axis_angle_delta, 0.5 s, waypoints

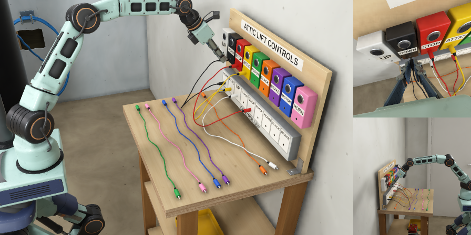R 760 194 216, 62 0 -79, 0 -100 0, 13. Base. Camera 159 -1032 823, 27 79 -55, 95 -32 0

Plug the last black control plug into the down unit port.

position: 1.6 0.0 0.1; rotation: 0.32 -0.91 0.25 1.1; gripper: 0.0
base: 0.0 0.0 0.0
